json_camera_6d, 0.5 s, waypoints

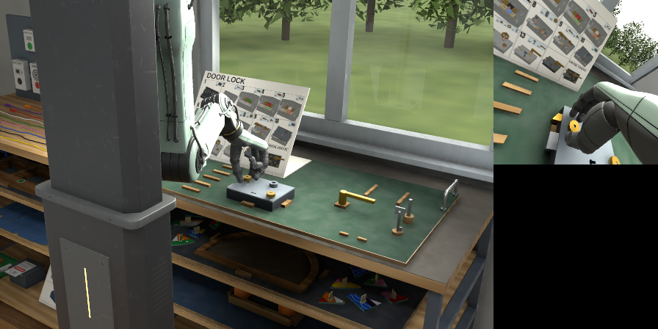R 2 31 1733, -1 93 37, 79 -22 57, 30, tips 19 31 148, 31 81 150, 8 81 150, -13 48 79. Base. Camera 735, 1 -93 -37
{"arm": {"position": [0.002, 0.031, 1.733], "rotation": [-0.612, -0.295, 0.734, 0.791, -0.216, 0.572], "gripper": 0.030, "thumb": [0.019, 0.031, 0.148], "index": [0.031, 0.081, 0.150], "middle": [0.008, 0.081, 0.150], "ring": [-0.013, 0.048, 0.079]}, "base": [0.000, 0.000, 0.000]}

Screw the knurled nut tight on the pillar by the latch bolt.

{"arm": {"position": [0.002, 0.033, 1.734], "rotation": [-0.929, -0.146, 0.341, 0.371, -0.339, 0.865], "gripper": 0.030, "thumb": [0.019, 0.031, 0.148], "index": [0.031, 0.081, 0.150], "middle": [0.008, 0.081, 0.150], "ring": [-0.013, 0.049, 0.079]}, "base": [0.000, 0.000, 0.000]}
